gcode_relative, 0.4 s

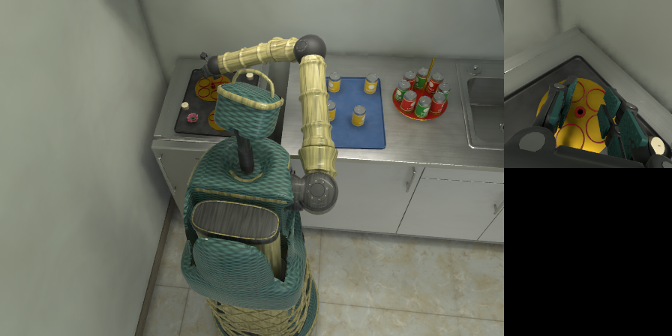R 789 379 57, 54 40 -74, 60 -80 0, 44. Base. Camera -691 -262 1602, 52 18 -83, 21 -98 -8

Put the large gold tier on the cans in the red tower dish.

G91 G1 X-0.1 Y4.1 Z-18.3 A0.0 B-0.2 C0.0 S43.6
